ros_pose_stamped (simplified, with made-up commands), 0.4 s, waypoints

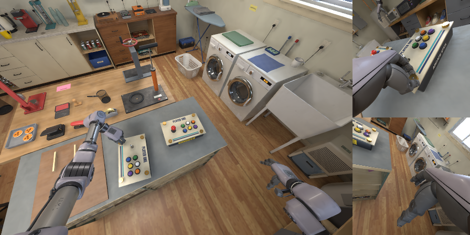R 399 -420 194, 0 0 -100, 100 0 0, 96, tips 15 -12 123, 26 105 124, 5 106 125, -16 106 122, -40 102 103. L 443 458 73, -6 -3 -100, 10 99 -4, 15, tips 21 -32 124, 22 -63 125, 5 -61 124, -12 -43 56, -28 -41 51. Base. Head 11 57. Camera 228 14 855, 53 11 -84, 20 -98 0
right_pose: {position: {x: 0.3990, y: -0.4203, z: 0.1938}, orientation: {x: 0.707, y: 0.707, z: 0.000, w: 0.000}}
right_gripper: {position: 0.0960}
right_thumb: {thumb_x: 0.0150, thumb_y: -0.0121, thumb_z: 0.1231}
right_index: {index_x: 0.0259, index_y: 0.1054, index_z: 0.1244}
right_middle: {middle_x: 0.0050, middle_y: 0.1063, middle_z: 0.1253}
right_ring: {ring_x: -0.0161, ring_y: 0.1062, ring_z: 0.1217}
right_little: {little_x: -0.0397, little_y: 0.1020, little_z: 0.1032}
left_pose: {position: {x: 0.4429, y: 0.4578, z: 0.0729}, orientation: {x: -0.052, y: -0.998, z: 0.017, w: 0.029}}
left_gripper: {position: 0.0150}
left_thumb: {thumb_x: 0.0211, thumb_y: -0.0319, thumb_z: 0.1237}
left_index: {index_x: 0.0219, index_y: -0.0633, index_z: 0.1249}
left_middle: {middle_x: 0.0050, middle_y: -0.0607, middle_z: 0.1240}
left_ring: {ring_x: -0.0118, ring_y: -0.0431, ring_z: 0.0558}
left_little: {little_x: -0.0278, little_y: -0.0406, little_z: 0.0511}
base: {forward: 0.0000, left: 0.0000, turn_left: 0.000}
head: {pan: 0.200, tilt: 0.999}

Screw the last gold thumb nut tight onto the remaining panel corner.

right_pose: {position: {x: 0.3984, y: -0.4205, z: 0.1937}, orientation: {x: 0.707, y: 0.707, z: 0.000, w: 0.000}}
left_pose: {position: {x: 0.4419, y: 0.4576, z: 0.0740}, orientation: {x: -0.108, y: -0.993, z: 0.016, w: 0.031}}
left_gripper: {position: 0.0000}
left_thumb: {thumb_x: 0.0190, thumb_y: -0.0779, thumb_z: 0.0967}
left_index: {index_x: 0.0199, index_y: -0.0374, index_z: 0.1129}
left_middle: {middle_x: 0.0050, middle_y: -0.0391, middle_z: 0.1117}
left_ring: {ring_x: -0.0117, ring_y: -0.0432, ring_z: 0.0558}
left_little: {little_x: -0.0277, little_y: -0.0407, little_z: 0.0511}
base: {forward: -0.0001, left: 0.0000, turn_left: 0.000}
head: {pan: 0.197, tilt: 1.000}
